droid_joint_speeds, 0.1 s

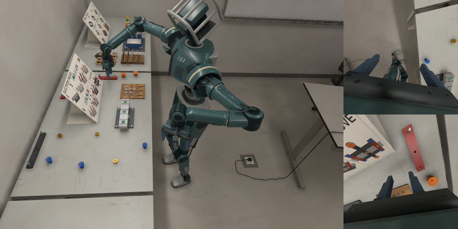R joints 90 64 -114 83 -86 66 -135, 471 -429 941, 1 1 -100, -45 -89 -1, 42. L joints 65 106 -64 134 -84 86 -101, 262 402 1090, 0 0 -100, 77 -64 0, 110. Torso joints 503. Base. Camera 556 998 1970, -28 -63 -72, -94 33 7

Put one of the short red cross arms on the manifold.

[-0.21, -0.08, 0.10, -0.71, 0.25, -0.03, -1.08, 0.62, 0.00, 0.00, 0.00, 0.00, 0.00, 0.00, 0.00, 0.00, 0.000, 0.000, 0.000, 0.00]
